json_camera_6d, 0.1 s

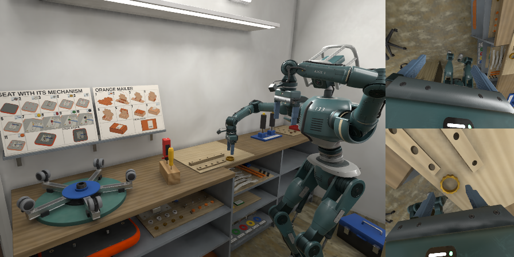R 260 154 1623, 0 97 25, -13 -25 96, 73. L 387 -41 993, -1 97 25, -24 -25 94, 110. Base. Camera 1408, 1 -97 -25
{"right": {"position": [0.260, 0.154, 1.623], "rotation": [-0.992, 0.029, -0.122, -0.126, -0.251, 0.960], "gripper": 0.073}, "left": {"position": [0.387, -0.041, 0.993], "rotation": [-0.971, 0.052, -0.231, -0.237, -0.245, 0.940], "gripper": 0.110}, "base": [0.000, 0.000, 0.000]}

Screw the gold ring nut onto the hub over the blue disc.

{"right": {"position": [0.259, 0.163, 1.626], "rotation": [-0.992, 0.030, -0.121, -0.124, -0.253, 0.959], "gripper": 0.073}, "left": {"position": [0.387, -0.041, 0.993], "rotation": [-0.971, 0.052, -0.231, -0.237, -0.245, 0.940], "gripper": 0.110}, "base": [0.000, 0.000, 0.000]}
